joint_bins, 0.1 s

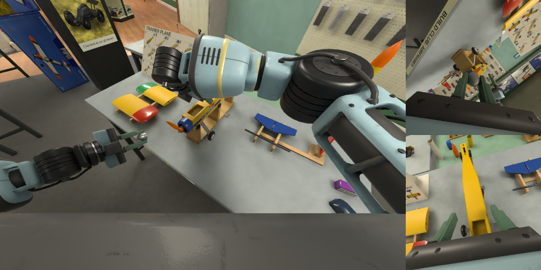R joints 120 -4 -97 70 -119 98 109, 609 8 198, 50 -36 -78, -59 -81 0, 76. L joints 53 79 -54 132 -148 10 162, 458 215 142, 65 -68 -34, 63 23 74, 25. Torso joints 425. Base. Head 0 53. Camera 179 0 525, 60 0 -80, 0 -100 0

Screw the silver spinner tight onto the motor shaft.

128 128 128 128 128 128 128 176 107 119 147 129 114 129 140 1 128 128 128 128 128 128
